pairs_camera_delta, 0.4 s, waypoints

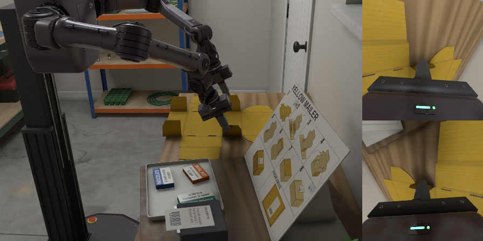R 164 27 1439, 48 76 43, -88 38 30, 0. L 199 -107 1706, 45 85 26, 88 -38 -30, 0. Base. Camera 728, -5 -90 -44

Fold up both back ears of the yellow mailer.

R: position x=+6 y=-19 z=+51 rotation rx=+13.0 ry=-5.7 rz=-4.1 | L: position x=-6 y=+29 z=-45 rotation rx=-12.9 ry=+5.3 rz=+4.1 | base forward=+0 left=+0 turn_left=+0.0
